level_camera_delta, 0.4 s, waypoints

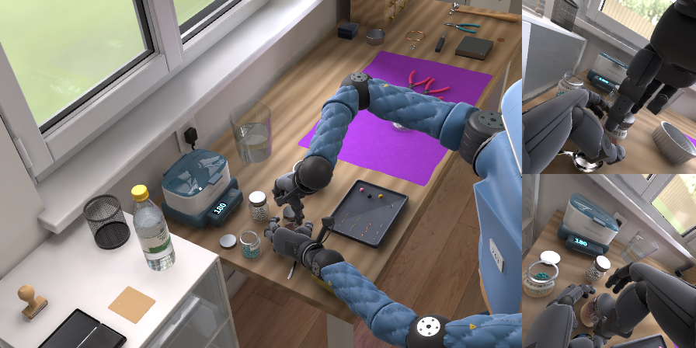R -26 1023 1005, 0 100 0, -46 0 89, 63, tips 17 7 123, 27 86 125, 6 86 125, -13 40 67. L -26 1069 998, 13 44 89, 99 0 -14, 61, tips 17 -8 124, 27 -86 125, 6 -86 125, -13 -40 66. Camera 1847, -6 66 74, 100 10 0

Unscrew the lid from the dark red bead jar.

R500500500500500500501t500500500i500500500m500500500r500500500 L502498504500499501490t500496500i500505500m500505500r500500500
